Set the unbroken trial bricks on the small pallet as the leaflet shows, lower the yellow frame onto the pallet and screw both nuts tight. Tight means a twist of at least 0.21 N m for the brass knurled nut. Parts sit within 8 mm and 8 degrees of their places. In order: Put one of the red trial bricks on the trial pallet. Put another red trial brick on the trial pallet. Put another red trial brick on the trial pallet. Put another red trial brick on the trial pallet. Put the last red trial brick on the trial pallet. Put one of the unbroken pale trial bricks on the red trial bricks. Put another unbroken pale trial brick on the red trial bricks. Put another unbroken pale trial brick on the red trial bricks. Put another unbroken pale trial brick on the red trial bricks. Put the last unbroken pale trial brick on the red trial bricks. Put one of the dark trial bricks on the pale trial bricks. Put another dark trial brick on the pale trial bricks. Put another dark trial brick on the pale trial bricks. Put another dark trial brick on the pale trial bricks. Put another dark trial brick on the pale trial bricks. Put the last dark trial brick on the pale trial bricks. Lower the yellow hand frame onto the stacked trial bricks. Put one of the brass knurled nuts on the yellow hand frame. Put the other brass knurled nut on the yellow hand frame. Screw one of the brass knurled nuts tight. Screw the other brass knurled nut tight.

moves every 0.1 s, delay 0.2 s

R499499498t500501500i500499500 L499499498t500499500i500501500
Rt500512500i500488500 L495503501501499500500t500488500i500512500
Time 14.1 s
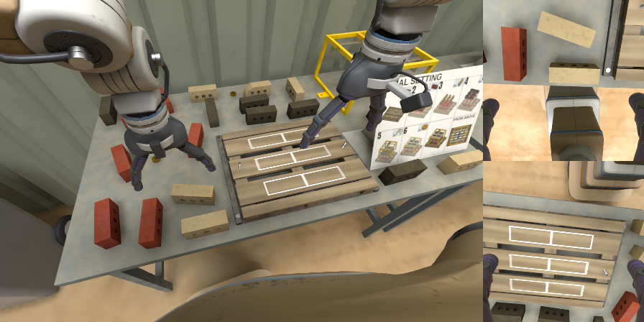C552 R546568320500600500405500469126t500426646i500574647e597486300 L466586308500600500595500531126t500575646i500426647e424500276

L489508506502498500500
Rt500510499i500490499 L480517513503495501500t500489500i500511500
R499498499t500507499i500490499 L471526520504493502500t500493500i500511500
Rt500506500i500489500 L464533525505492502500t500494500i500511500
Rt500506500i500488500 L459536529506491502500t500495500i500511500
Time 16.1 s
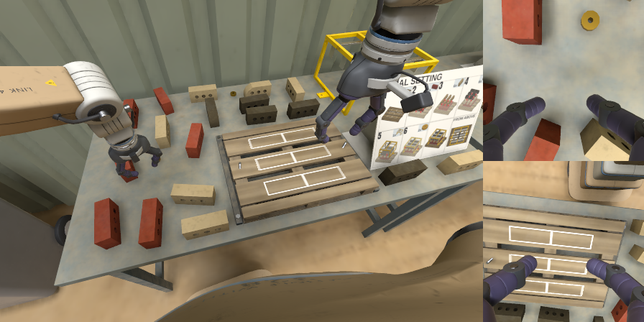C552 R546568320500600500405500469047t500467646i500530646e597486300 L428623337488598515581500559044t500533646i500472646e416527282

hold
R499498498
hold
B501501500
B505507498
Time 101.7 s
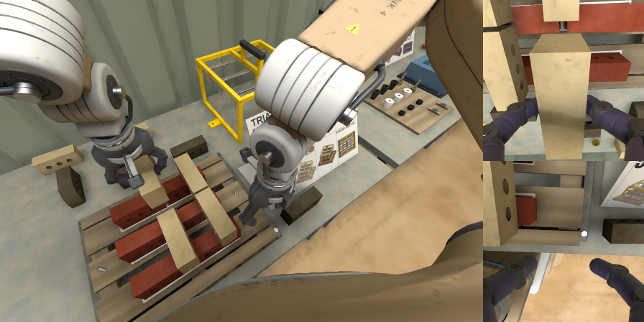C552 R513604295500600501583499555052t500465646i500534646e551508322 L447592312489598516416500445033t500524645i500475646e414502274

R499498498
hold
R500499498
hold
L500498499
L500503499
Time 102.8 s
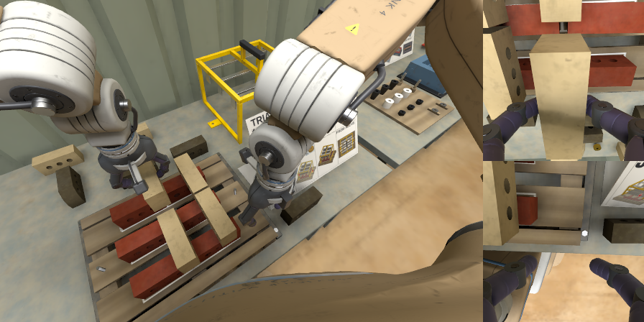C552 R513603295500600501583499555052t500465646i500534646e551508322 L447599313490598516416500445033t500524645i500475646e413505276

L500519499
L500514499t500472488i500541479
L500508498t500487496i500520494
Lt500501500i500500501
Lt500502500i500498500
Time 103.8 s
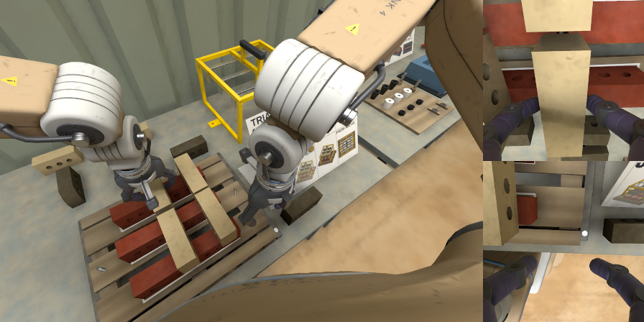C552 R513603295500600501583499555052t500465646i500534646e551508321 L446611313490598516416500445047t500532646i500469647e414515279

L485472493499493499500
L475483490499489498500t500501500
L462495485499483497500
L450503481498477496500e457504480
L444508478498475496500e454506475
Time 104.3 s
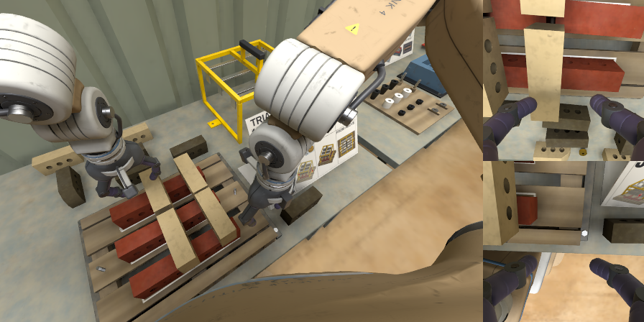C552 R513603295500600501583500555052t500465646i500534646e550508322 L439599310490599514424502436053t500535646i500465647e407507275

L441509477498473496500
L442509477499473496500
L440509477500473495500
L441509477500473495500
L442509477501473496500e466514457
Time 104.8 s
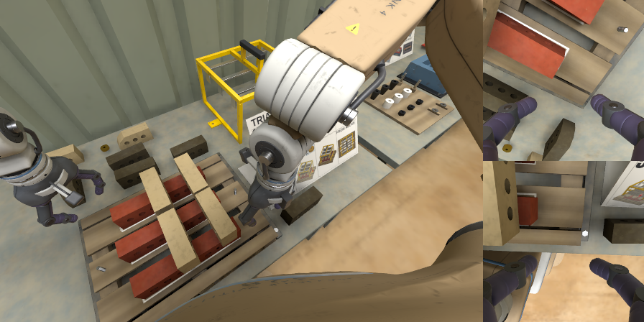C552 R513603295500600501583500555052t500465646i500534646e551508322 L410604299493599508460505408054t500536646i500465647e384511261

L441509476501473496500e471514456
L443508477502474496500e476514456
L442508477502473496500e481515459
L442509477502473497500e485516462
L443509477503474497500e489515465
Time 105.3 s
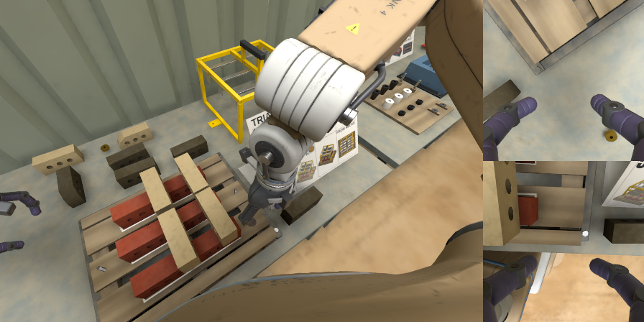C552 R513603295500600501583499555052t500465646i500534646e551508322 L380609288499600508507508401054t500536646i500465647e367518237

L443509477503474497500e492515469
L442508477504473498500e494517472
L441508477504473499500
L443508478504474499500
L443508478505474499500
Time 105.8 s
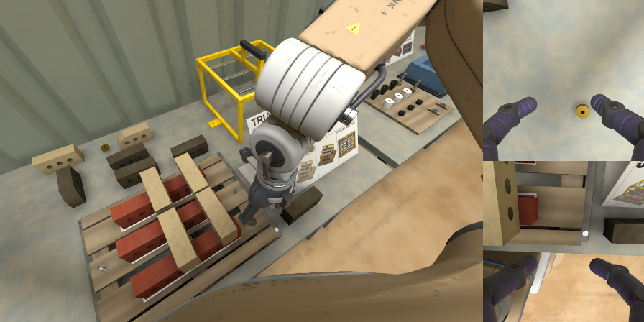C552 R513603295500600501583499555052t500465646i500534646e552508322 L350615277501599514552511416054t500536646i500465647e361527219

L443508477505473500500
L444508478505474500500
L444508479505474501500
L448507481504476502500
L458505485503481502500
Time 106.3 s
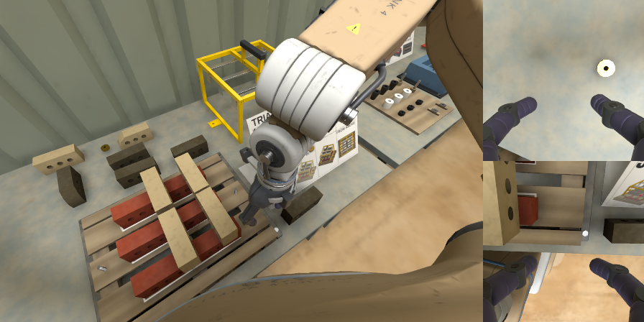C552 R513603295500600501583499555052t500465646i500534646e552508322 L320620265496598521585514449054t500536646i500465647e360532214

L471503490503486501500
L485501495502492501500
L495499498
hold
hold
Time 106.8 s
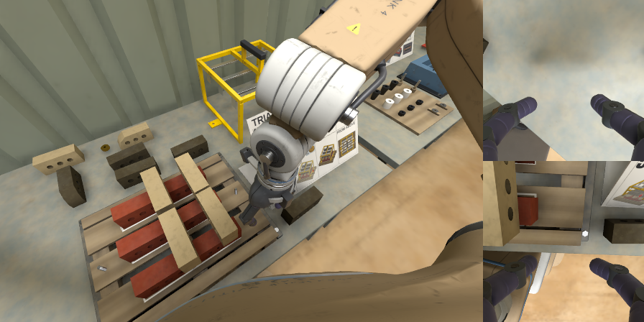C552 R513603295500600501583499555052t500465646i500534646e552508322 L303623259490597523595516474054t500536646i500465647e361538223

L502498500500500501500
B499501496
B496505487
B493509475
B490514464
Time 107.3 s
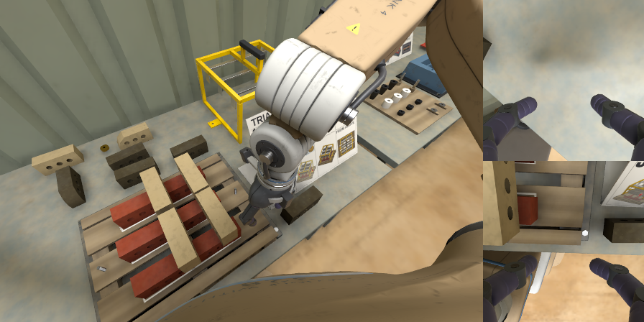C552 R513603295500600501583499555052t500465646i500534646e551508322 L303623259489597523595517474054t500536646i500465647e361538222

B487518453
B485522442
B483525434
B481528426
B479531420
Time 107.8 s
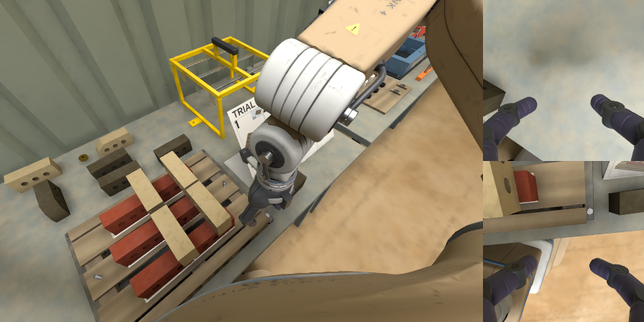C552 R513603295500600501583499555052t500465646i500534646e550508324 L302623259489597523595517474054t500536646i500465647e362538221

B478532418
B478532418
B479531418
B479532417
B480529423
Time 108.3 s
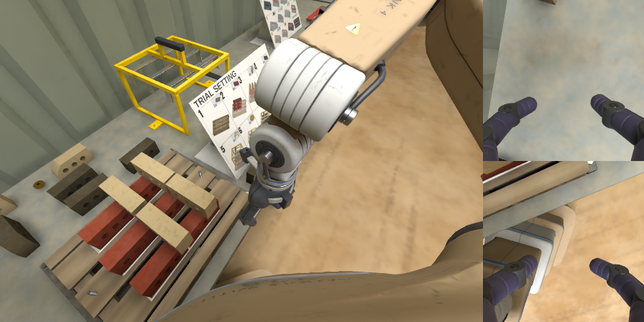C552 R513603296500600501583499555052t500465646i500534646e550508326 L303623259489597523595517474054t500536646i500465647e363538221

B481527428
B484524438
B486521447
B488517456
B491511469
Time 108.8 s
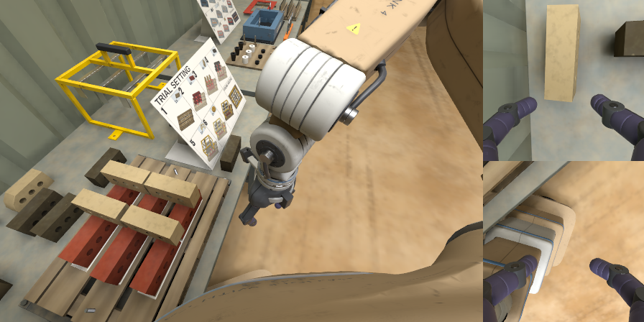C552 R513603296500600501583499555052t500465646i500534646e551508325 L303623260489597523595517474054t500536646i500465647e362538222

B495507481
hold
hold
hold
hold
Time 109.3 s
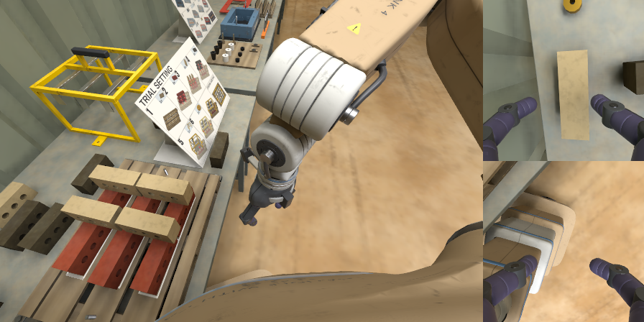C552 R513603296500600501583499555052t500465646i500534646e552508323 L303623260489597523595517474054t500536646i500465647e361538224

hold
hold
hold
hold
L505505498500498500500
L507514497500497500500
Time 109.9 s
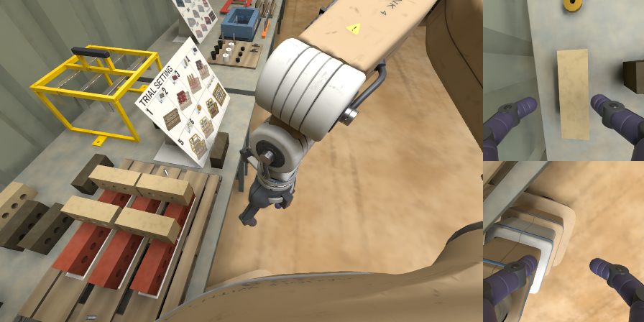C552 R513603295500600501583499555052t500465646i500534646e552508322 L303623259489597523595517474054t500536646i500465647e361538223

L506526497
L504532498500499501500
L503529499
L502519499t500494500i500506500
L502509499t500488500i500512500
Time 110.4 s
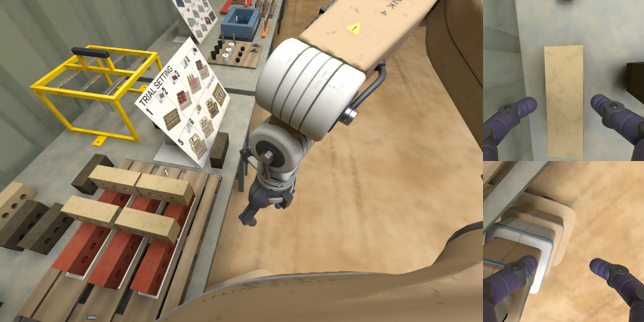C552 R513603295500600501583499555052t500465646i500534646e552508322 L304634259488597522596517477054t500536646i500465647e362543223

L502502499t500488500i500512500
Lt500498500i500505499
Lt500489496i500519493
Lt500476490i500535484
Lt500469486i500544477
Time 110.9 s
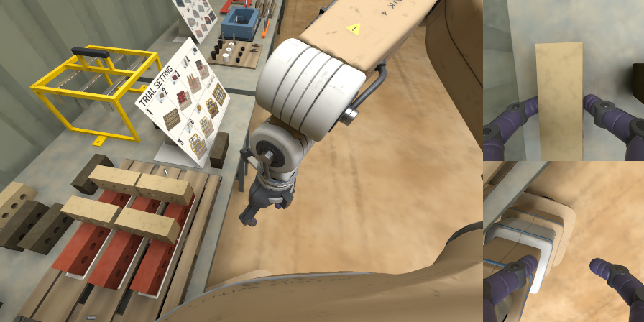C552 R513603295500600501583499555052t500465646i500534646e552508322 L304639259487597522596518477038t500527646i500473647e362547225

hold
L502495499t500469486i500544476
L502487499i500543477
L502475499
L503458499
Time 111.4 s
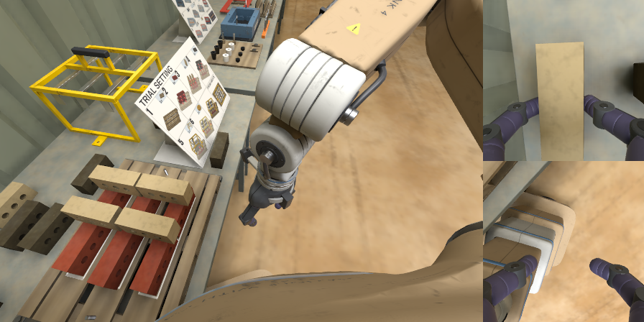C552 R513603295500600501583499555052t500465646i500534646e552508322 L304639259488597522596518477033t500525645i500475646e363547225

L505444500
L509437502500502499500
L515439506500504499500
L525445513500508500500
L536454519500512500500e501482488
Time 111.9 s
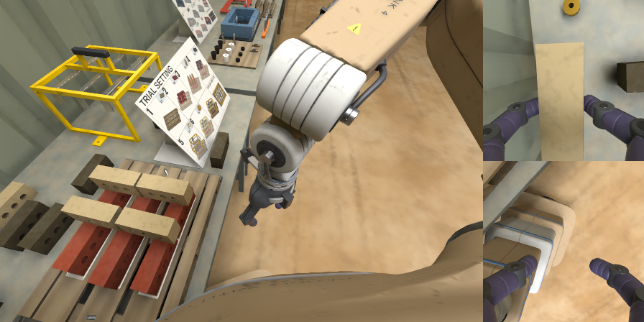C552 R514603295500600501583499555052t500465646i500534646e552508322 L305616259488597523595518475033t500525645i500475646e361535218

L545467525500516499500e501487492
L551477528500518499500e501491498
L554485530500519499500e500496503
L555489531500519499500e501494508
L555491531500519499500
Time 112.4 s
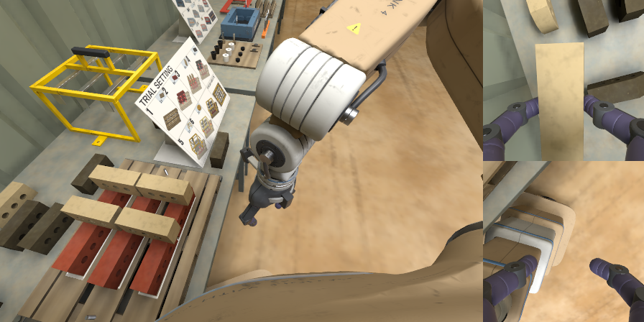C552 R513603295500600501583499555052t500465646i500534646e552508322 L325599271493597525587518453033t500525645i500475646e361527211

L556491532500520500500
L556490532500520499500
L555491531500520499500
L556490531500520499500
L556490532501520499500
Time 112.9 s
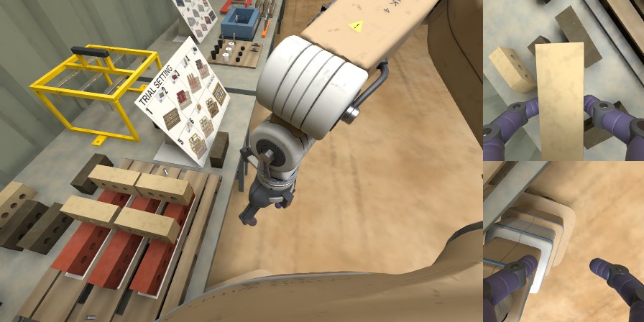C552 R513603295500600501583499555052t500465646i500534646e552508322 L351595287502597525566518427033t500525645i500475646e361524216

L556491532500520499500e509488536
L555491531500520499500e512488539
L554491531500519499500e515488539
L554491530501519500500e518490540
L554490530501519500500e522490542
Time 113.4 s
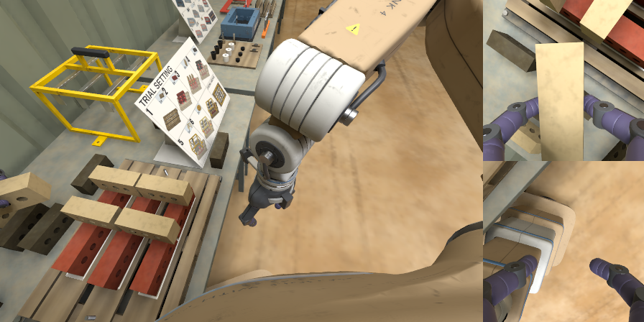C552 R513603295500600501583499555052t500465646i500534646e552508322 L379592303511597523537517409033t500525645i500475646e365519232

L554490530500519500500e526491543
L554491531500519499500e531492544
L554491531501519499500e535491542
L554491531501519500500
L554490531501519500500
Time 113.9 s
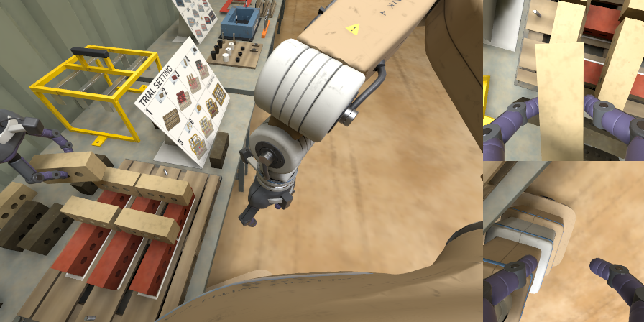C552 R513603295500600501583499555052t500465646i500534646e551508322 L405589319518597518505517402033t500525645i500475646e376514253

L554491530500519500500
L553491530500519500500
L552491529501519500500
L549492528501517500500
L539493522501513500500
